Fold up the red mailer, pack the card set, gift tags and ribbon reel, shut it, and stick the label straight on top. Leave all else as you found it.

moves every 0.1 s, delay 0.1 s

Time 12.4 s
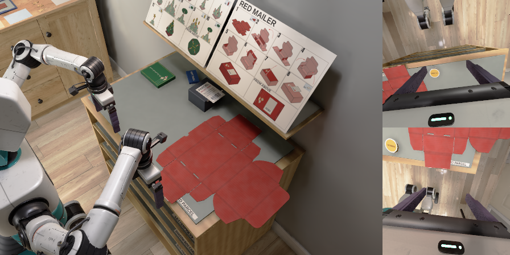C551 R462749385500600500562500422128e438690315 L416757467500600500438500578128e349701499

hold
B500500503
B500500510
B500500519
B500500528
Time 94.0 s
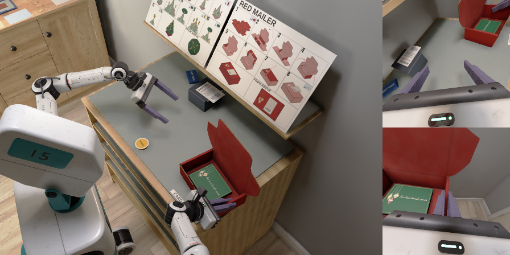C551 R535782391573555541549500413009e503706302 L477769494574566486473510404113e355737490

L499508566498482493500
L503509567498481493500
L506510566498481493500
L510511565498481493500
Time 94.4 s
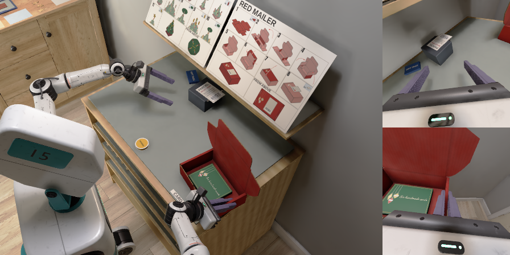C551 R535782391573555541549500413009e503706302 L477773524582557505501508400113e353738489

L513513564498481493500
Re500500500 L517514563498482493500e531500508
L520514560499483493500
L518509549500485495500
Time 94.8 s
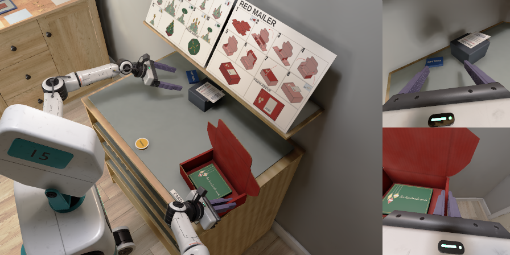C551 R535782391573555541549500413009e503706301 L484779555583548528531502405113e367739493

L514509533499489497500
L508504517
L504501505500498499500
hold
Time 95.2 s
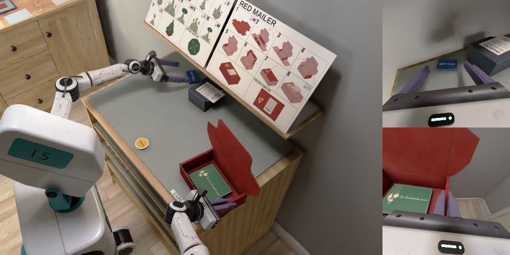C551 R535782391573555541549500413009e503706301 L488782564581546536540500409113e374741493

hold
hold
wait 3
L501501500
hold
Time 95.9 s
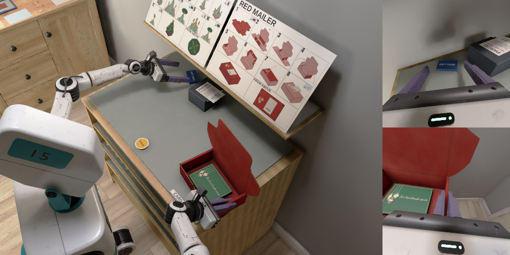C551 R535782391573555541549500413009e503706301 L488782564581546536541500409113e375741493

L500500500
hold
L502502501500500500504
L507506503
L513510506
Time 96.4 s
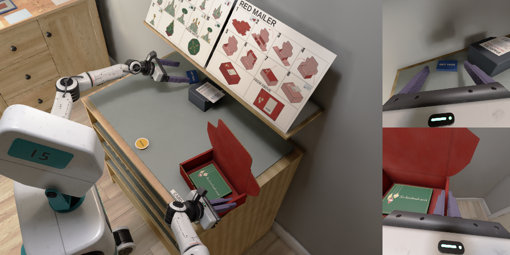C551 R535782391573555541549500413009e503706302 L488782564581546536541500409113e375741493

L518513508
L519515509
L517513508
L515511507
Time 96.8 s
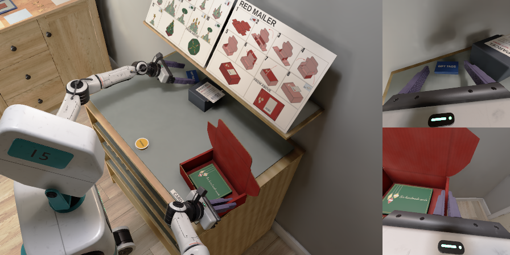C551 R535782391573555541549500413009e503706301 L496787567581546536541500409117e385745493

L513510506
L509507505
hold
L501500501
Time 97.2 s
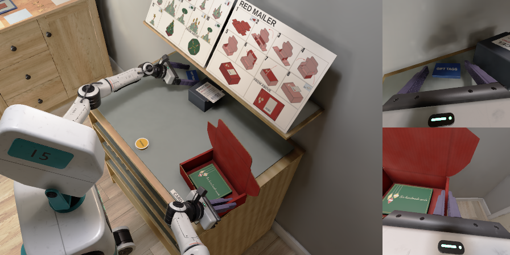C551 R535782391573555541549500413009e503706301 L501792570581546536541500409117e395749491

hold
hold
R500500500500501500533 L500499500500500500464
hold
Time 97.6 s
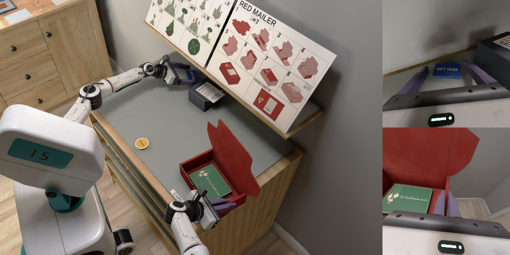C551 R535782391573555541549500413009e503706301 L501792570581546536541500409117e396749491

hold
hold
hold
hold
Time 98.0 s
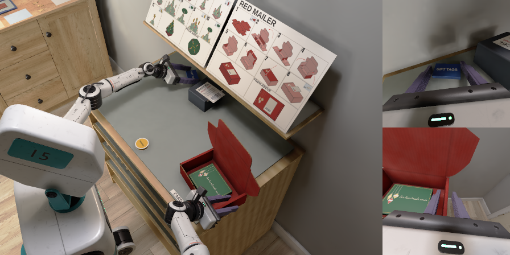C551 R535782391573555540548500413042e503706302 L501791570581546536541500409084e396749491

hold
hold
R499495500 L496496498500500500497
R498486499 L489489495
R499477494501502503500e490483487 L480483491
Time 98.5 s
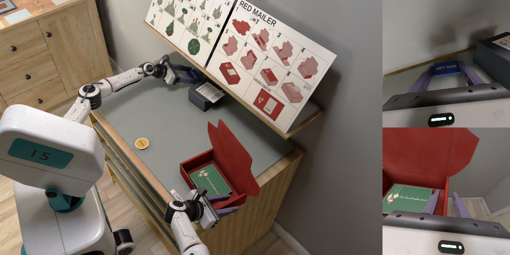C551 R535782391573555540548500413042e503705302 L501791570581546536541500409083e394749491

R503471489502505507500 L473481484
R510474482504511513500 L472481475500500500500
R518484476507519521500 L475481464
R522492474509523526500 L479481455499500500500
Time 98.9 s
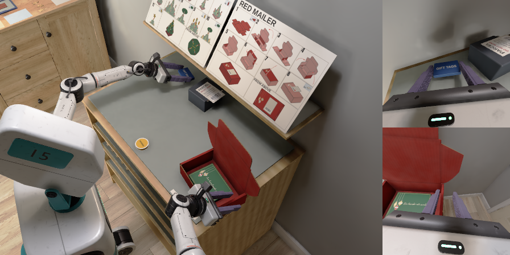C551 R536771386570562536540508409042e498699294 L490783563581545537541501409083e376741493

R520493478510523527500 L483482451
R518492481510524528500 L486482448500499500500
R516492485510525529500 L488483446
R514491489511525530500 L491482444500499500500
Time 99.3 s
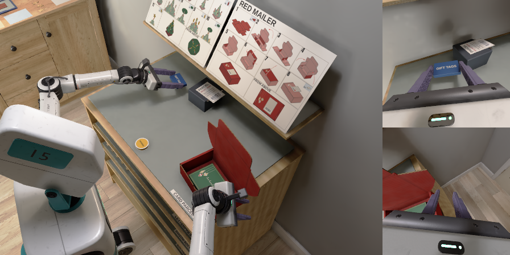C551 R546767376551582525498530405042e497701286 L482775542581545538543500410083e357738490

R512490494511525530500 L495484442
R511489499510526530500 L498485441
R509489504510526529500 L502488441499499501500
R507488509511526529500 L506491441
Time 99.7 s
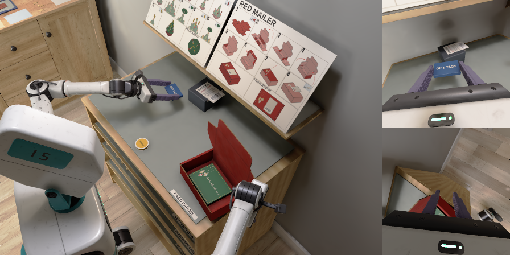C551 R551762373519595526448532421042e500704291 L478768517580545539544500410083e349739487

R505487513511526529500 L510492440500499500500
R504486517510525528500 L512495441
R503488516508520523500 L516497442500499500500e544481511
R502492512506514516500 L519498443e556473509
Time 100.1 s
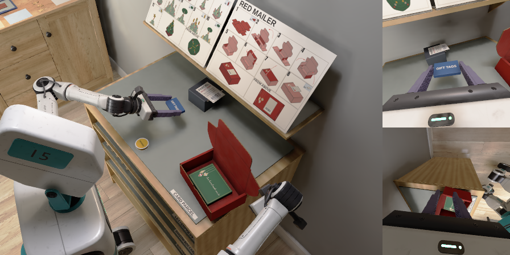C551 R553756379489591540412510453042e505710304 L482764491579545541546500411083e358737490

R501496506503507507500 L522498444500499500500
L524503444
L526504446e577479487
R501500500 L529505447500499500500e578481479
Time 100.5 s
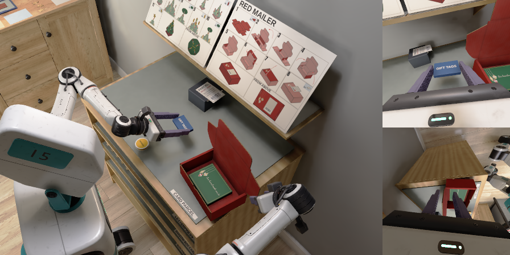C551 R553754382482587547406499465042e506712308 L492764463579545542547500412083e395724490

R501500500500500500500 L531506448e575489471
L532508448e569496464
L534508450500500500500e562499460
L533508453e553503458
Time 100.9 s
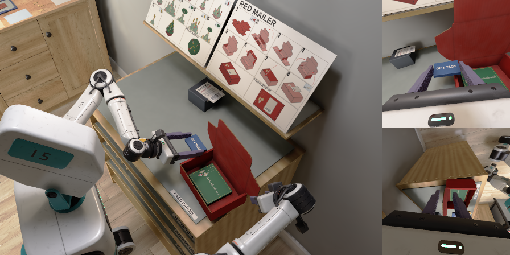C551 R554754382482587547406499465042e506712309 L504767443578545543548500413083e420721480

L527507462e538504465
L519506474
L509503487499500500500
hold
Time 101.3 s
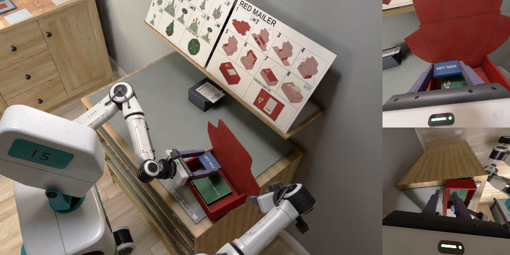C551 R554754382482587547406499465042e506712309 L516770426578545544549500413083e437722465

L500499500500501500500
hold
hold
L503506501
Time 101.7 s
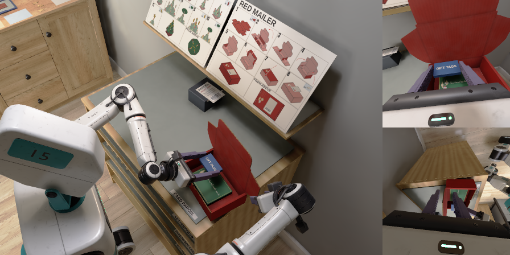C551 R554754382482587547406499465042e506712309 L516770425578546544549500413083e438722464

L507512503
L509519504
L509523504
L507525503
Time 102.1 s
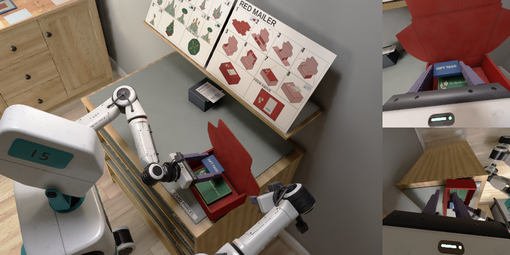C551 R554754382482587547406499465042e506712309 L519775426578546544549500413083e439725464

L504523502
L501519501
L500513500
L500507501e502502497
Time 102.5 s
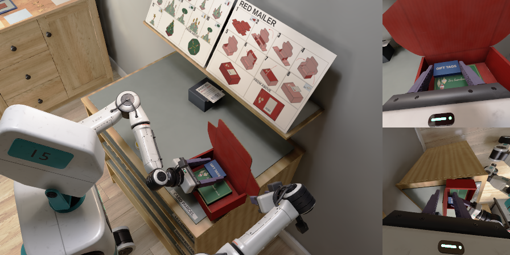C551 R554754382482587547406499465042e506712309 L521785427578545543549500413083e440731464

Le501499498
hold
hold
R500500500 L500500500500500500500
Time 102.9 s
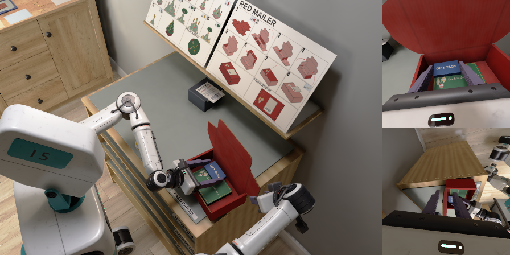C551 R554754382482587547406499465042e506712309 L521786427578545543549500413083e440732463

hold
hold
hold
L500500500500500500510
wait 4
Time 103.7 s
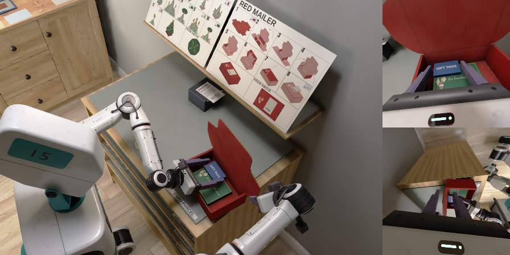C551 R554754382482587547406499465042e506712309 L521786427578545543549500413093e441732463

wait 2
L500495500
L500489500
L497478499
L492469496500500501500
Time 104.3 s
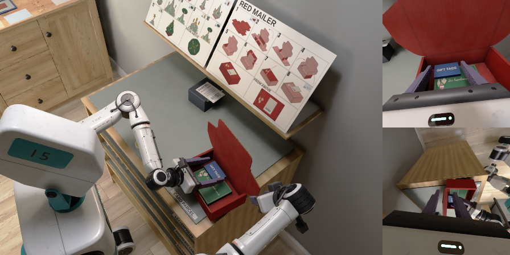C551 R554754382482587547406499465042e506712309 L521781427578545543549500413093e440729464

L483467498500504503500
L474470503500509506500
L465479513499516510500e449478539
L457490521499522514500
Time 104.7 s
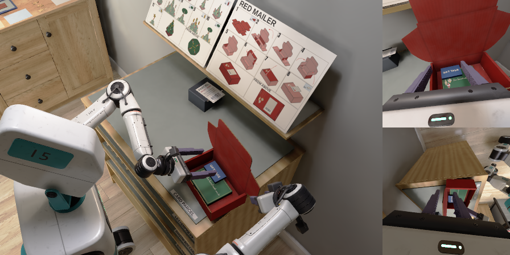C551 R554754382482587547406499465042e506712309 L512769427579550536540503408093e433722470

L451498525499525516500
L449503525499524515500
L449507525499522514500
L450511526499520513500
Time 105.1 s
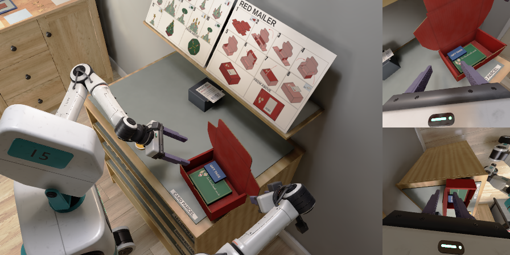C551 R554754382482587547406499465042e506712309 L491768439573568508504507400093e397721489

L450514526499518511500
L450516527499517510500
L450517528499515510500
L451518528500513509500
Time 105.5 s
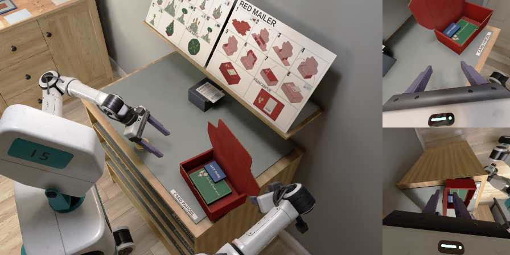C551 R554754382482587547406499465042e506712309 L469774450561578489476504403093e364731492

L451518529500511508500
L451517529500509507500
L458514525500506505500e466518480
L469510519500504504500e477514486
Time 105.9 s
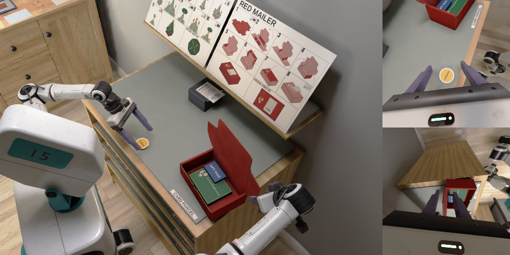C551 R554754382482587547406499465042e506712309 L448781462551584480461501408093e342741484

L483506511
L493503504500501502500
hold
L500501501
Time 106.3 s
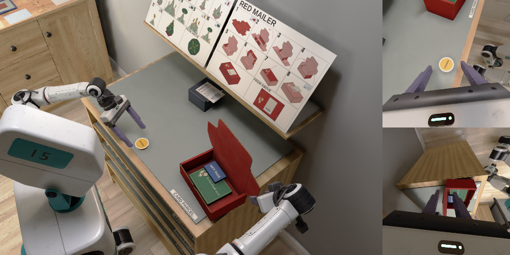C551 R554754382482587547406499465042e506712309 L441783466548585478458500409093e336745480

L500501501500499500489
L502505499
L505509498
L508514497
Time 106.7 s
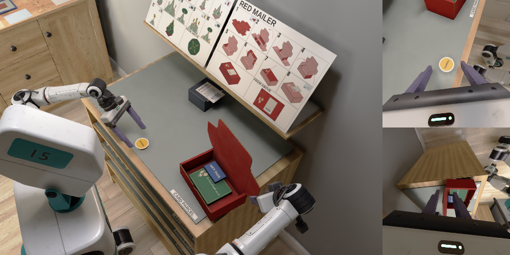C551 R554754382482587547406499465042e506712309 L442784466549585478459500409093e336744480

L510518496
L509518496
L508514497
L505508498500500500500
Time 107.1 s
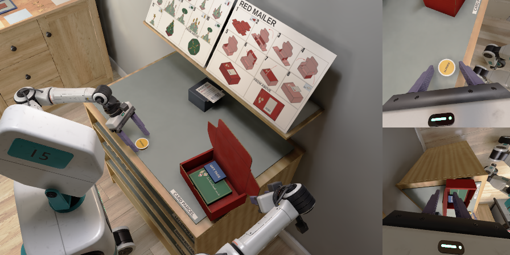C551 R554754382482587547406499465042e506712309 L446791464548585478459500409082e338743482

L502503499
hold
hold
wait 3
L499499501
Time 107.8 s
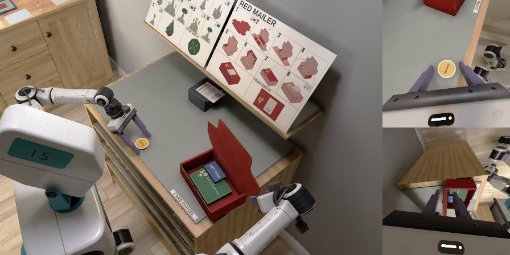C551 R554754382482587547406499465042e506712309 L447793464548585478459500409082e339742482

hold
L500500500
hold
hold
L500500500500500500472
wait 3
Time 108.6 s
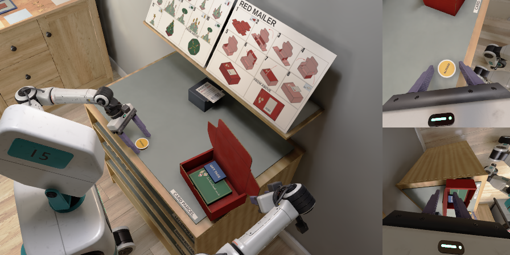C551 R554754382482587547406499465042e506712309 L447793464548585478459500409082e339742482

hold
hold
L498496501
L493487503
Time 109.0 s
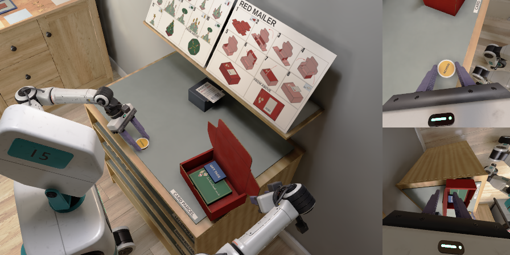C551 R554754382482587547406499465042e506712309 L447793464548585478459500409057e339742482

L495477501500499500497
L506472492500495500497
L520472481500491501500
L532473472500488501500
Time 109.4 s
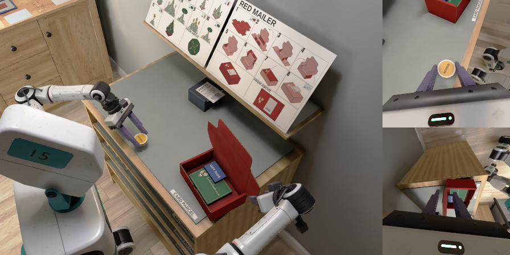C551 R554754382482587547406499465042e506712309 L447782462549585481464500407057e340742482

L540474467500487500500
L543476466500486499500e563465517
L543479465499485499500
L543482464499485499500
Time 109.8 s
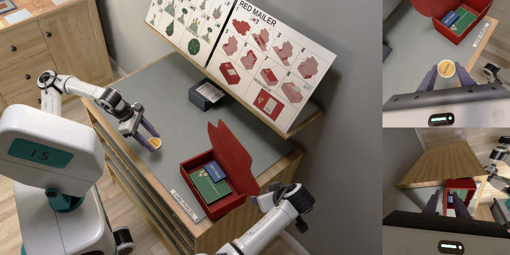C551 R554754382482587546406499465042e506712309 L465771448552585492483501401057e363730491

L544486463499485500500
L544489463500484500500e574462481
L545492463500484499500e571465471
L545495463500485499500e567472464
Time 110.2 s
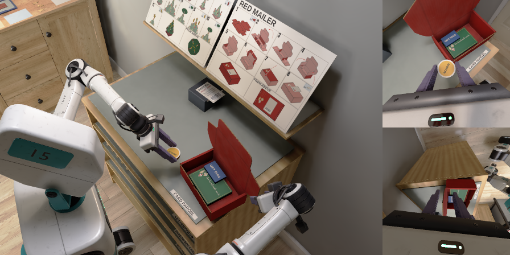C551 R554754382482587546406499465042e506712309 L484766432552585504507501400057e396713487

L544499462500485499500
L544503462500484499500
L544507463499484499500
L544511464499485499500
